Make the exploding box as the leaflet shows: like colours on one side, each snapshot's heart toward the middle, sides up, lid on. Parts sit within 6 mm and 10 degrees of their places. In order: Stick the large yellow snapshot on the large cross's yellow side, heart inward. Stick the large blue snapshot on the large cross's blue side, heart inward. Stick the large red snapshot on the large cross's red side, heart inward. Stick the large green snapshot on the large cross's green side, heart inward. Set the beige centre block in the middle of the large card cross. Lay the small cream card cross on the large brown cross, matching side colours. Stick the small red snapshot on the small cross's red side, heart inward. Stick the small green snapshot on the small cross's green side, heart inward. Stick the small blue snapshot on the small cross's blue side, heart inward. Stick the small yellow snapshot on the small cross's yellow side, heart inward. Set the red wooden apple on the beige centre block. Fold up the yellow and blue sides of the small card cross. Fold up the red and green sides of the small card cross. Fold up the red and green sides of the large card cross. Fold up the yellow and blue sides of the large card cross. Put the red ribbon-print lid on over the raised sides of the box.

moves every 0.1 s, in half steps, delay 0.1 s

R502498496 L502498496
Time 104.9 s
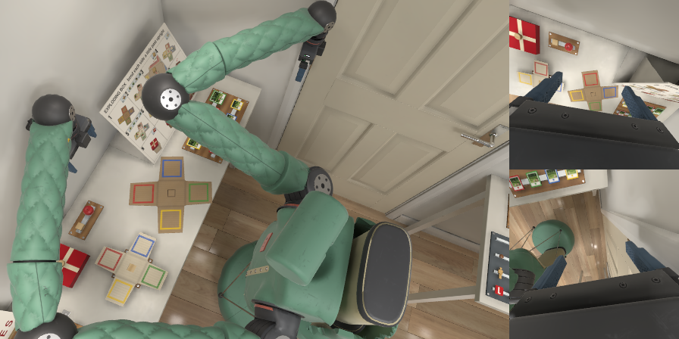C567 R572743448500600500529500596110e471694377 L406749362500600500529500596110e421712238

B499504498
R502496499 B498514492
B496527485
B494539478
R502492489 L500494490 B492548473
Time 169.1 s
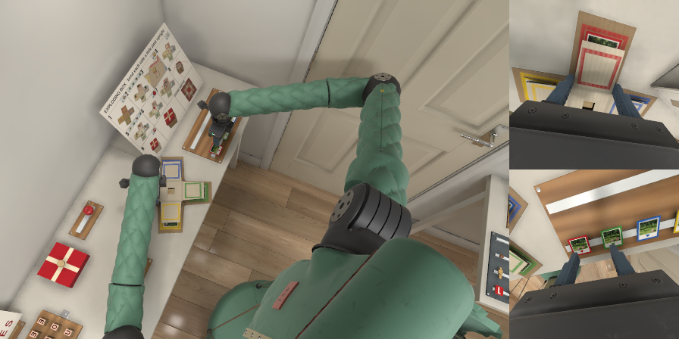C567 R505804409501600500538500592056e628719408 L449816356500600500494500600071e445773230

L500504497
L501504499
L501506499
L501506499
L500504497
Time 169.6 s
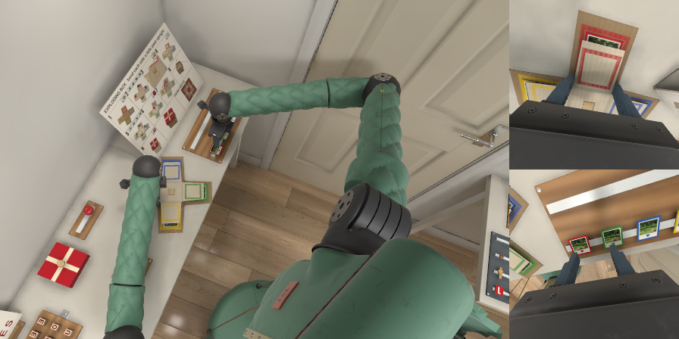C567 R505804409501600500538500592056e628719408 L449818356500600500494500600071e446773230

L500504497
hold
hold
hold
L501496496500500500510
hold
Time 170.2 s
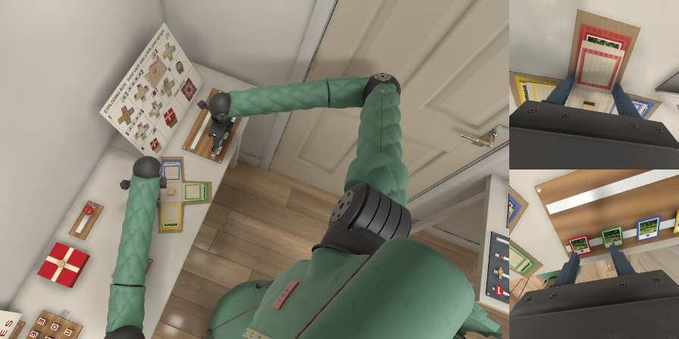C567 R505804409501600500538500592056e628719408 L449819356500600500494500600071e446773230

hold
L501498499
hold
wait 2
R495502482 L498472496500502500500e489486512
R489506468 L490446493500506500500
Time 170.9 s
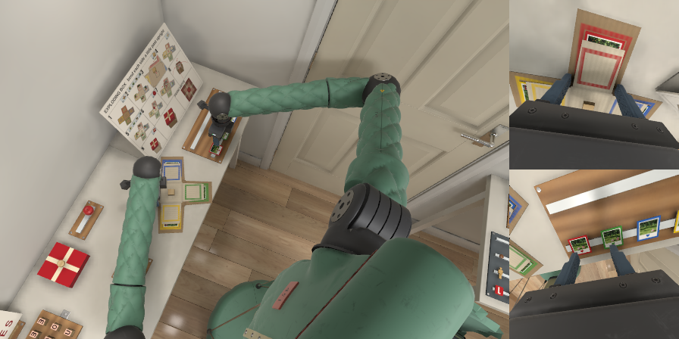C567 R505804409501600500538500592056e627720408 L449819356500600499494501600081e445773230

R488508463 L456436483500516500500
R491506469 L420440468500524500500
R494502480 L397454457501526499500
L387470453501526499471e438456466
L380480452500524500500e440454467
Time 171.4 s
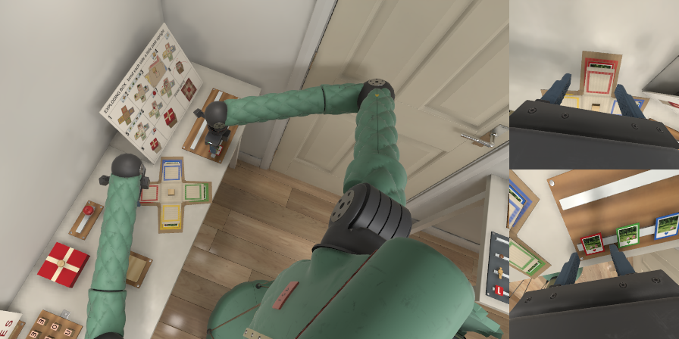C567 R502807402501600500538500592056e625724407 L434805351500600500510500599081e434766225

L382480453499524501500e447456471
L389482454500522500500e454460475
L393482456500520500500e460460478
L419486466500516500500e473468488
L444488477501512501500
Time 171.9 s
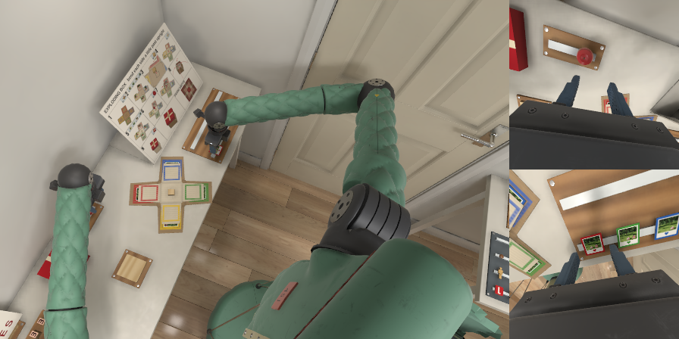C567 R502807402501600500538500592056e625724407 L402801339500600499531500595052e420755214

L474494486
hold
hold
hold
R498514496501496501500
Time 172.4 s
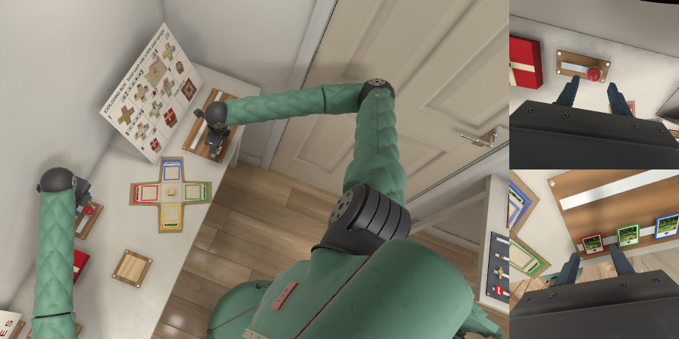C567 R502807402501600500538500592056e626724407 L395800337500600500536500593052e417752212

R497530494500494503500
R498536496
R500532497500498500500
R500522497
R501510499
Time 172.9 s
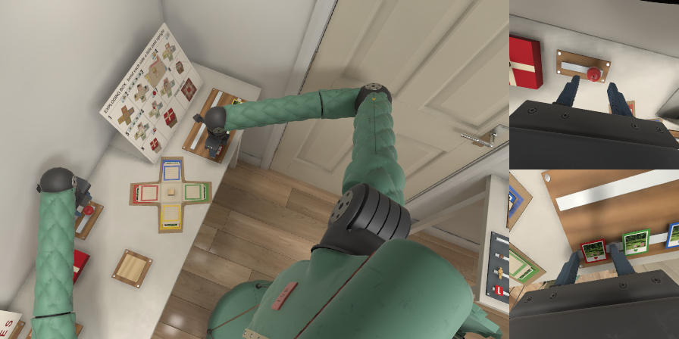C567 R502815401500600500535500594056e624728405 L395800337500600500536500593052e417752212

hold
R501498499500500500484
hold
hold
hold
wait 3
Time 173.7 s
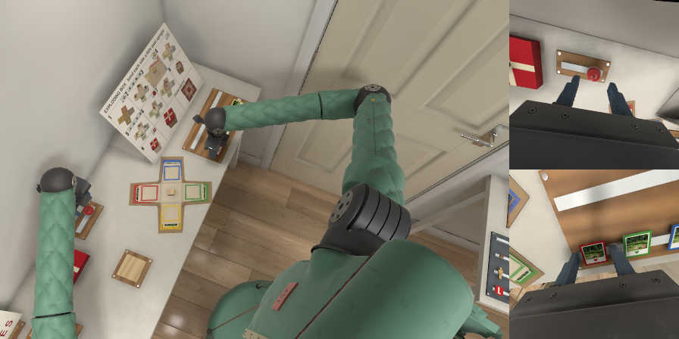C567 R502816402500600500535500594047e624729405 L395800337500600500536500593052e417752212

hold
hold
hold
R501476496
R494456492500496500500
R468446472500490500500
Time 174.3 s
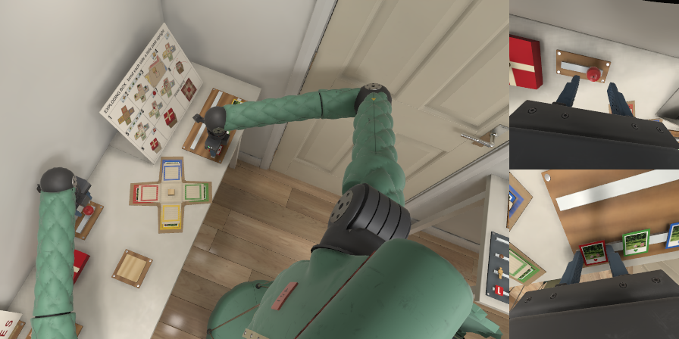C567 R501813401500600500535500594043e625728405 L395800337500600500536500593052e417752212

R442448447500484500500
R421464432501482499500
R411484425500482500500
R408494420500484500500
R412496424501484501500 L501496499
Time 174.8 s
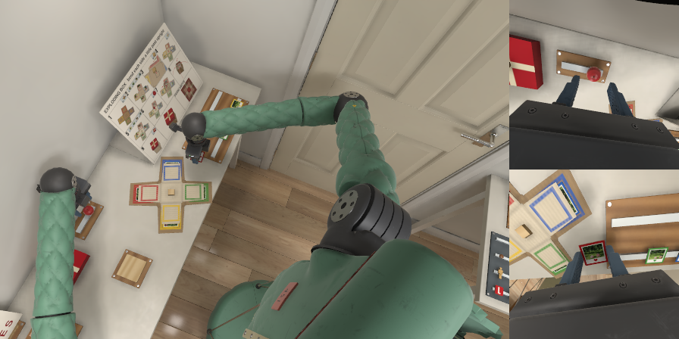C567 R482804386500600500521500598043e610739404 L394800337500600500536500593052e417752212

R412498424501484501500
R411498423500484500500
R411496423500484500500
R412498424501484501500
R416510428501484501500
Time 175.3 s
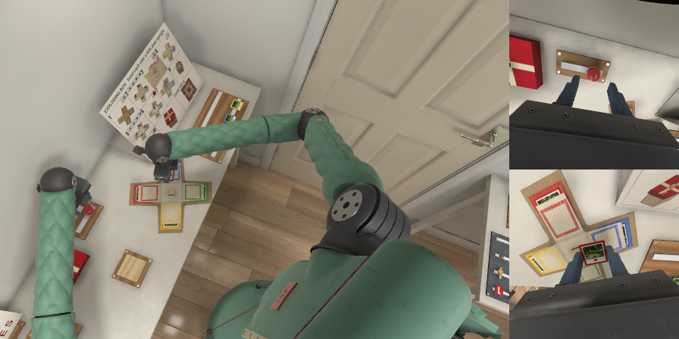C567 R457805367500600500506500600043e582754397 L395800337500600500536500593052e417752212

R427524435500484500500
R452532457499486501500
R480530481499492501500
R497518494
R501504499
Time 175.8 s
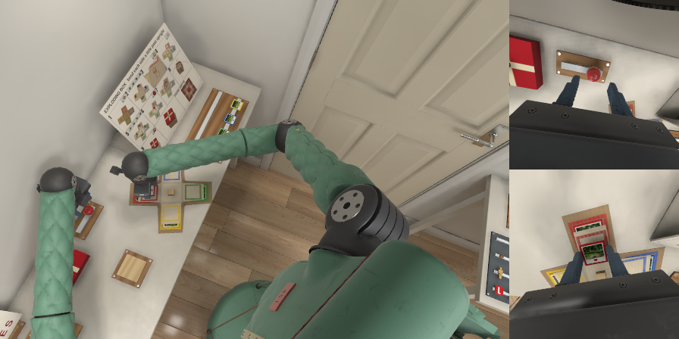C567 R443812356500600500494500600043e565762389 L394800337500600500536500593052e417752212

R501498499501500501500
hold
hold
R501508496
R503518497
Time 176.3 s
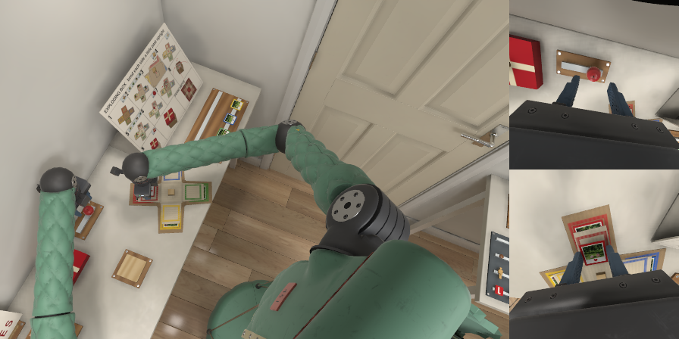C567 R443812356500600500494500600043e565762389 L394800337500600500536500593052e417752212

R503520497500498500500
R501516499
R500510497
R500506497
hold
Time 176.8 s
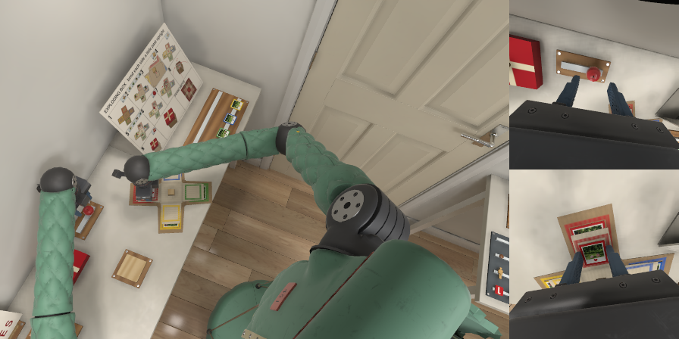C567 R443818356500600500493500600043e566763388 L395800337500600500536500593052e417752212

R501500499501500499510
R501498499501500499507
R500496497500500500500
hold
hold
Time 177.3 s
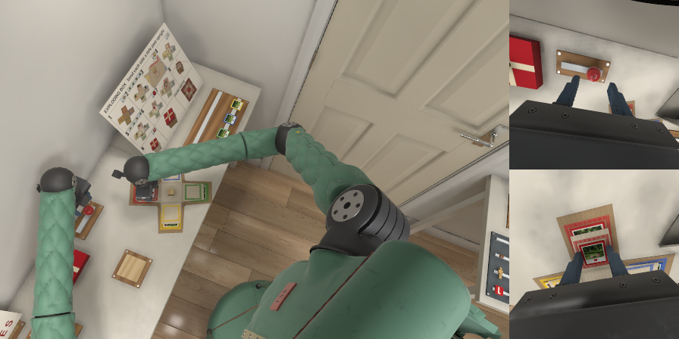C567 R443818356500600500493500600050e565763388 L395800337500600500536500593052e417752212

hold
hold
R503490497
R503484497
R500486497
R500490497500500500474
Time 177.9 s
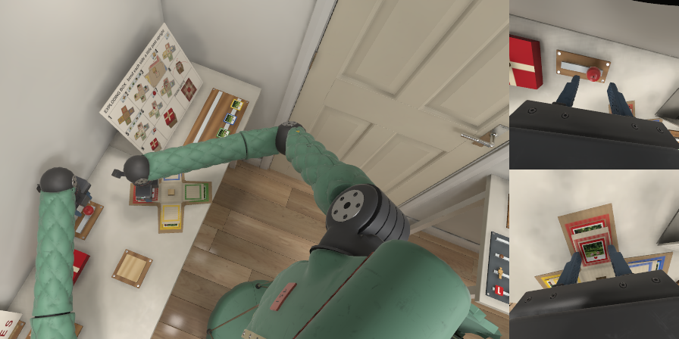C567 R443816356500600500493500600050e565763388 L395800337500600500536500593052e417752212

hold
R501498499
R501506499
R501510499
R500510497
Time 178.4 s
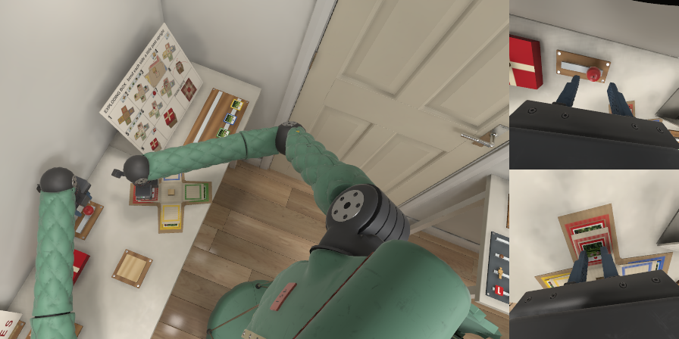C567 R443817356500600500493500600024e565763388 L395800337500600500536500593052e417752212

R500508497
R500506497
hold
hold
R501484499500502500500
